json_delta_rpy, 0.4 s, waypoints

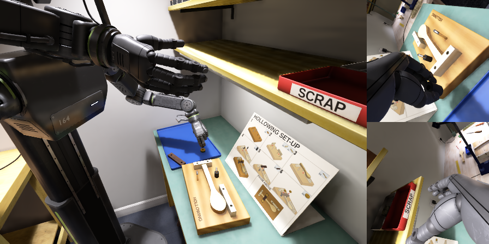R 515 -79 646, 74 65 -16, 59 -75 -30, 81, tips 13 -10 103, 18 89 104, 3 90 105, -11 90 102, -24 88 86. L 392 371 131, 22 13 -97, -52 85 -1, 12, tips 12 -25 105, 20 -50 106, 5 -50 105, -8 -34 48, -18 -35 43. Base. Camera 619 -371 703, -34 80 -49, 93 35 -8

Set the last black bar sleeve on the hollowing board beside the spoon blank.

{"right": {"position": {"x": 0.2, "y": -0.1, "z": -0.1}}, "left": {"position": {"x": 16.5, "y": -121.4, "z": 16.5}, "rotation": {"roll": -2.2, "pitch": 3.7, "yaw": -13.3}, "grip": 0.00, "thumb": {"thumb_x": 1.0, "thumb_y": -13.0, "thumb_z": -4.0}, "index": {"index_x": -1.9, "index_y": 8.9, "index_z": -2.9}, "middle": {"middle_x": 0.0, "middle_y": 4.8, "middle_z": -1.9}, "ring": {"ring_x": 0.0, "ring_y": -1.1, "ring_z": -1.1}, "little": {"little_x": 0.3, "little_y": -0.1, "little_z": -0.2}}, "base": {"forward": -0.1, "left": 0.1, "turn_left": 0.0}}
